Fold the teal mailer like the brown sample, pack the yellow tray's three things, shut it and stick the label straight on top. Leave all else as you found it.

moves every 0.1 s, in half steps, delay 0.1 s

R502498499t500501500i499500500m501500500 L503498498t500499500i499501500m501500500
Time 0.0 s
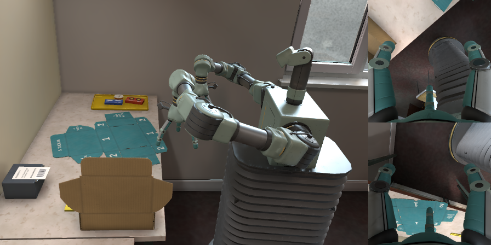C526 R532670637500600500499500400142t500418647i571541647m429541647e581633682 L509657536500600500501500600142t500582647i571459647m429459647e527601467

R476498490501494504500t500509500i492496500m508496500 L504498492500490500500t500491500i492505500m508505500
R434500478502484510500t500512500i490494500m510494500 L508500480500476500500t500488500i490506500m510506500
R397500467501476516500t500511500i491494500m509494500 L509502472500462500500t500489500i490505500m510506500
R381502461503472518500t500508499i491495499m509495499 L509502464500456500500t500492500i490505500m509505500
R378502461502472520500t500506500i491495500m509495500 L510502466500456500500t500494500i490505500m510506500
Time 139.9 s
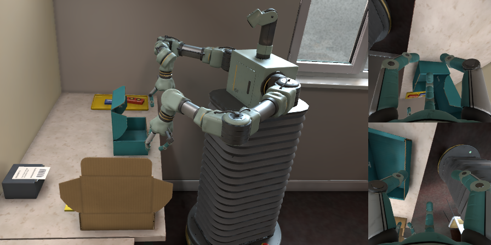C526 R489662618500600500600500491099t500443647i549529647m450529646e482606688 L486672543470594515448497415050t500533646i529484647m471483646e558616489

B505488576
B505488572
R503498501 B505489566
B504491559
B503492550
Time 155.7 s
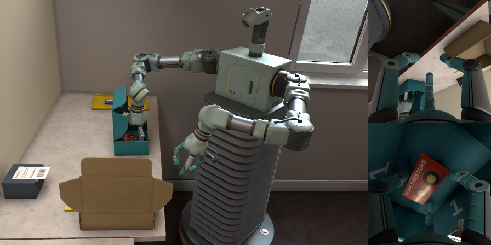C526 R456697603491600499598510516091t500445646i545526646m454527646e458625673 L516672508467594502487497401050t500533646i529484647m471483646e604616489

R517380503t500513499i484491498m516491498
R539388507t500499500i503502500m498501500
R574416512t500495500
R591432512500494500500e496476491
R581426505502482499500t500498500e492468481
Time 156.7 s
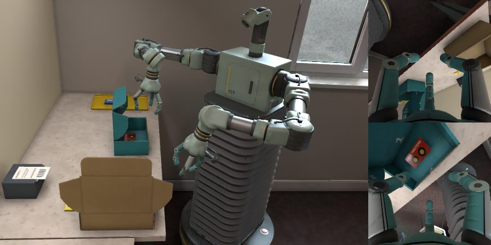C526 R472657608491600497591509541088t500448647i545526646m455526646e457608675 L517672508467594502487498401050t500533646i529484647m471483646e604616489

R476448602502458499500
R474470613502458499500
R473490619502458499500
R470506618502460499500
R467520618503462501500
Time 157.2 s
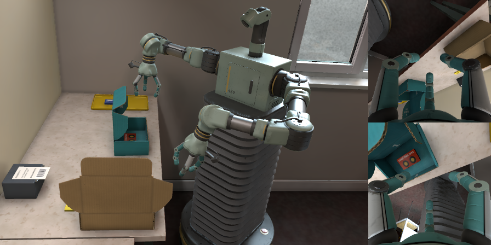C526 R465649634494600495571508570088t500448647i545526646m455526646e473608705 L517672509467594502487497401050t500533646i529484647m471483646e604616489

R465530614503464501500
R460538611503466501500e578516577
R455544607503468501500e572514562 Le498504501
R450548603503470501500e561510550
R445548596503470501500e550502536
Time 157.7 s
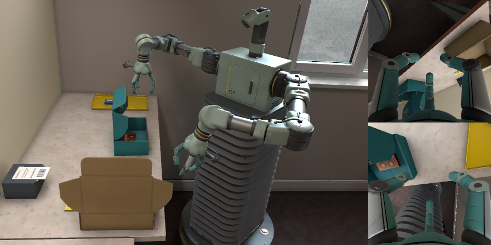C526 R455658659496600495550506586088t500448647i545526646m455526646e491611723 L516672509467594502487497401050t500533646i529484647m471483646e604617489

R441552594502470499500e538502527
R436550591500470500500
R430552588501472502500
R426550586501472502500
R423548582503472501500e484500487
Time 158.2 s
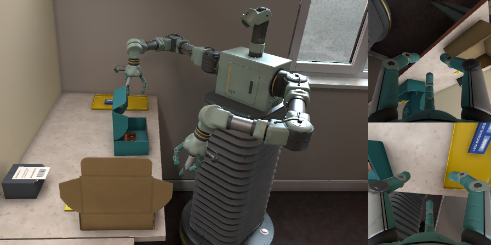C526 R440671680498600495530505595088t500448647i545526646m455526646e497610727 L517672509467594502487497401050t500533646i529484647m471483646e604617489

R419546580503472501500e472502481
R417546577501472502500e462504473
R417544580501472502500e457504466
R418542581501472502500e443506457
R422538584503472501500e440506449
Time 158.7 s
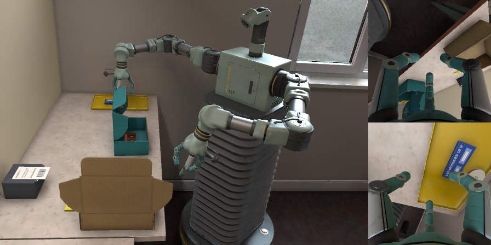C526 R423681696500600495510505599088t500448647i545526646m455526646e491611722 L516672509467594502487497401050t500533646i529484647m471483646e604617489

R429538583503472501500
R441532580501474502500
R463518555501482502500
hold
hold
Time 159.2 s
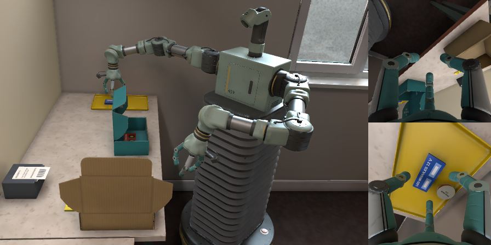C526 R409689712501600496492504600088t500448647i545526646m455526646e478612711 L516672509467594502487497401050t500533646i529484647m471483646e604617489

R503496501
hold
hold
R503522498t500501500i499499500m501500500
R504544499
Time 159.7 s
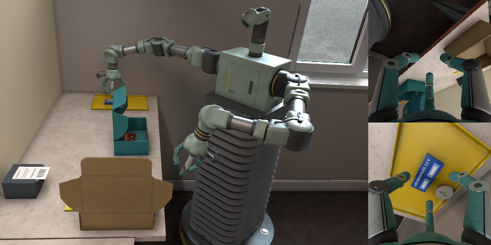C526 R409689713501600496492504600088t500448647i545526646m455526646e477612710 L517672509467594502487497401050t500533646i529484647m471483646e604617489

R504550499
R504540499
R504532499
R504526499
R504516502
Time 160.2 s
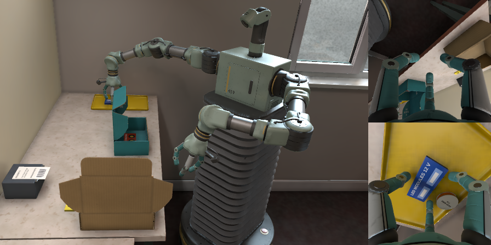C526 R409699713501600496492504600086t500449647i544525646m456526646e474614707 L516672509467594502487497401050t500533646i529484647m471483646e604617489

hold
hold
Rt500503500i498499500m502499500
R504500499t500504500i495497500m505497500
Rt500508499i489494499m510494499
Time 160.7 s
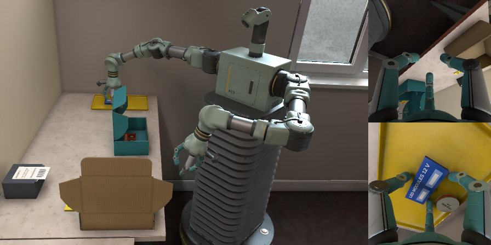C526 R409701713501600497492504600085t500450647i544525646m456525646e473614706 L517672508467594502487497401050t500533646i529484647m471483646e604617489

Rt500512499i483491498m516491498
R503498498t500499500i501501501m500500501
Rt500495501i507504502m494503502
Rt500496501i508504502m494503502
Ri506503501m495503501
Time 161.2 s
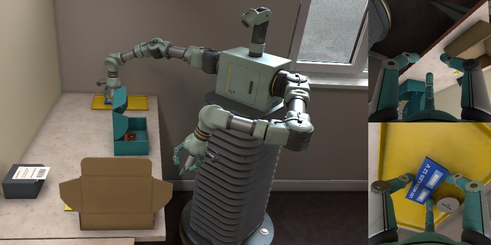C526 R409701712501600497492503600074t500453647i537522646m462522647e473614706 L517672508467594502487497401050t500533646i529484647m471483646e604617489

R504500499t500504500i501500501m499500500
Rt500503499i496497499m504497499
Rt500507498i490494498m510494498
R505500497t500511498i484490497m516491497
R505498497t500500501i501500501m499501501
Rt500500501i501500501m499500501
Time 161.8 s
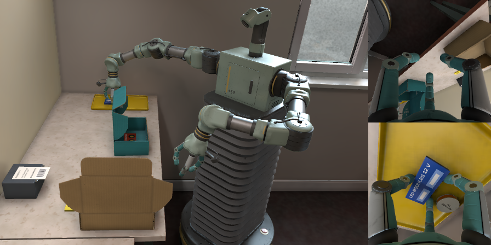C526 R409701712501600497492503600063t500458646i532519645m467520646e473614706 L516672509467594502487497401050t500533646i529484647m471483646e604617489

Rt500504500i497497500m504496500
Rt500509498i492494498m509493498
Rt500512498i488492497m512491497
Rm512491497
Rt500513497i488491497m512490496
Rt500513497
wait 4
R503486498
R508472494
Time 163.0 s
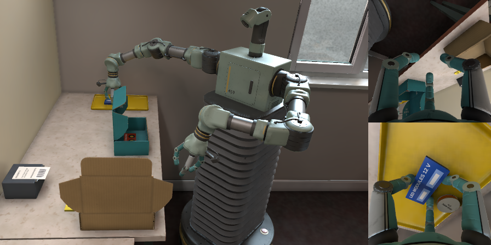C526 R409701712501600496492504600060t500459646i530519646m469519646e474614706 L517672509467594502487497401050t500533646i529484647m471483646e604617489

R522450472498508501500i490490497m511489497
R542430449498516501500
R561424431498522501500e564494565
R573428423499526503500
R581436420499528503500
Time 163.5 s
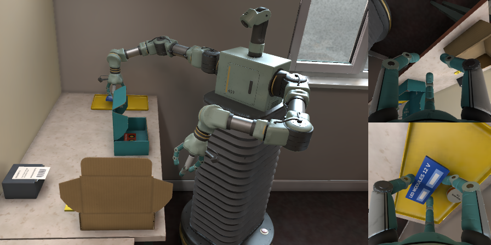C526 R415691705500600496499504600060t500458646i530518646m469518646e483612716 L517672509467594502487497401050t500533646i529484647m471483646e605617489

R585440419498530501500
R588440420497530499500
R589438421497530499500e537498525
R588438420497528499500e528502519
R584436417496528501500i491490496m510489496e513504508
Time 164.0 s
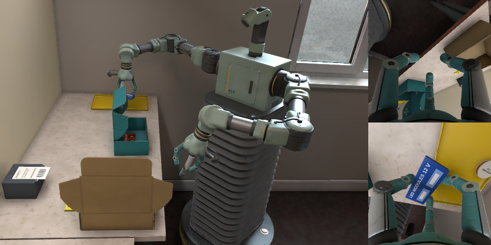C526 R433677686497600495522505597060t500458646i530518646m469518646e495610725 L516672509467594502487497401050t500533646i529484647m471483646e604617489

R578436416497528499500
R573434413497530499500
R568436409498530501500
R565436404498532501500e457500469
R559438398498532501500e439504455
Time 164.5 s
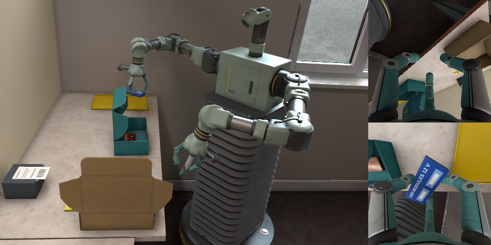C526 R450663667495600495543507590060t500458646i530518646m468518646e496610726 L517672509467594502487497401050t500533646i529484647m471483646e604617489

R552442396497532499500i492490497m509490496
R546448390497532499500
R543454387497534499500
R540462382497536502500
R538474379497536502500
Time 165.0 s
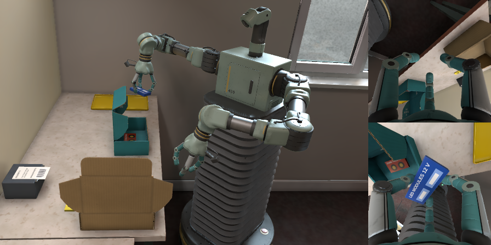C526 R461651643493600495564509576060t500457646i531517646m468518646e479609713 L516672509467594502487497401050t500533646i529484647m471483646e604617489

R536490377497538502500
R535506378497540502500
R534530384497542502500
R531552393497544502500
R527576416496544501500
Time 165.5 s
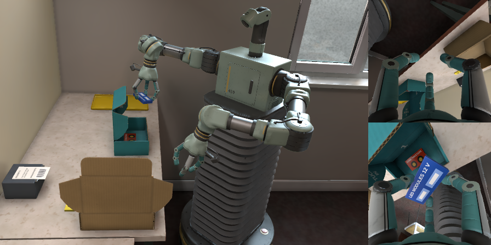C526 R468650615489599496584512554060t500457646i531517646m468518646e461606685 L516672508467594502487497401050t500533646i529484647m471483646e604617489

R522592444496546501500i493490497m508489497e480540429
R511606480497544502500
R500606510497542502500
R496574519497528502500
R497534514
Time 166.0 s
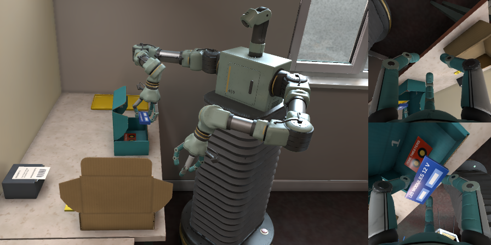C526 R471674605487599498597513519060t500457646i531517646m468517646e457616673 L517672508467594502487497401050t500533646i529484647m471483646e604617489

hold
hold
hold
R467502494501500497500
R433510488501498494500
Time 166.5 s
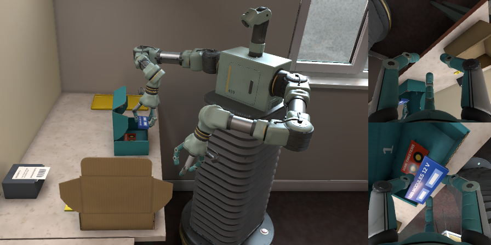C526 R470676605486599498598514516060t500457646i531517646m468517646e457617674 L517672508467594502487497401050t500533646i529484647m471483646e604617489

R422530486500498493500
R436552488501498494500
R461574493
R485582496
R500566500
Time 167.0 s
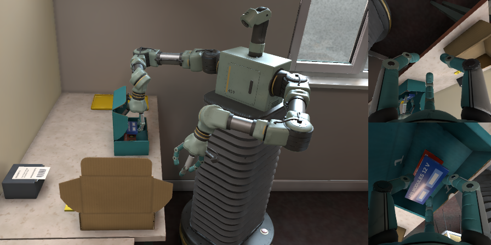C526 R456685603491600499598509517060t500457646i531517646m468517646e458620674 L516672509467594502487497401050t500533646i529484647m471483646e604617489

R504540502
R503520501
R503514501t500511498i495493498m506493498
Rt500504500i498497500m502497500
Rt500499500i501500500m499500500
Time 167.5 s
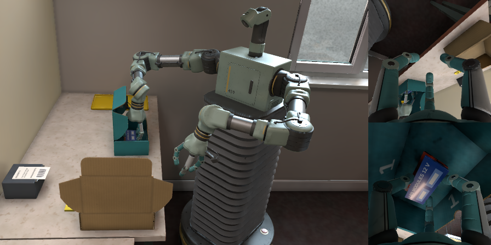C526 R456696603491600499598510517060t500457646i531517646m468517646e458624673 L517672509467594502487497401050t500533646i529484647m471483646e604617489

Rt500498500i502501500m498501500
Rt500497500i503502500m497501500
Rt500497500i504502500m496502500
Rt500495500i509505500m492505500
Rt500497499
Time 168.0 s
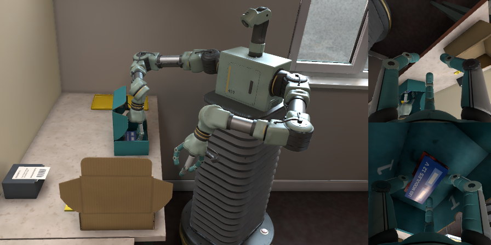C526 R456696603490600499598510517069t500452647i534519646m465519646e458625673 L517672509467594502487497401050t500533646i529484647m471483646e604617489

Rt500500499
Rt500502500
hold
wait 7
R503454501t500501500
R506412501
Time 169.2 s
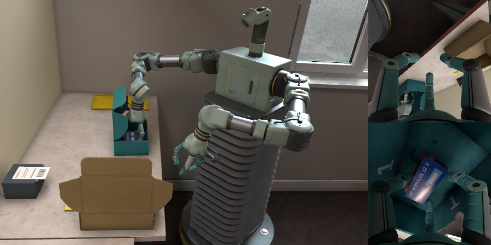C526 R456696603490600499598510517079t500452647i541523646m459523646e458625673 L516672509467594502487497401050t500533646i529484647m471483646e604617489

R527390503
R556400510
R582420513500498500500
R591430515502492499500
R565420513503480498500
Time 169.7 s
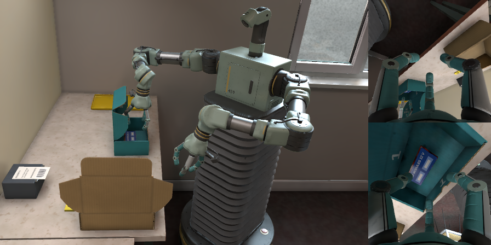C526 R466676605490599498598510518079t500453647i541523646m459523646e457616674 L517672509467594502487497401050t500533646i529484647m471483646e604617489

R530400516503468498500
R501396533503460498500
R488406557505458497500
R481428584505458497500
R477448604504458495500
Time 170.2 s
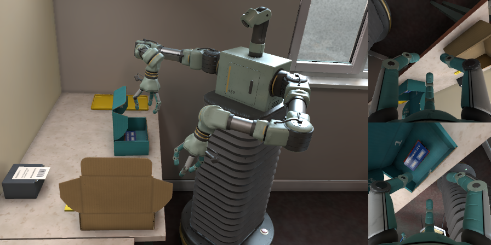C526 R470656612492600498590508543079t500453647i541523646m459523646e460607683 L516672508467594502487498401050t500533646i529484647m471483646e604617489

R473468616503458498500
R473484619503460498500
R473502619503462498500
R470512618503464498500e577516600
R467522618504466499500e580516591
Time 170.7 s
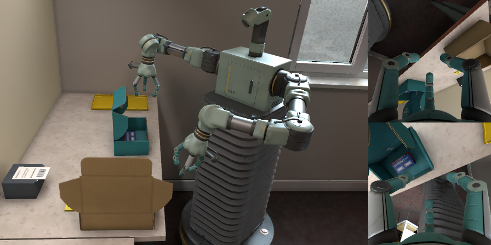C526 R465651636495600498574505567079t500453647i541523646m459523646e473607705 L517672509467594502487497401050t500533646i529484647m471483646e604617489

R465528614504466499500e578514580
R463536611504468499500e576506567
R459540609503468498500e570502556
R457544606503468498500e558498545
R453546604503468501500e548498535
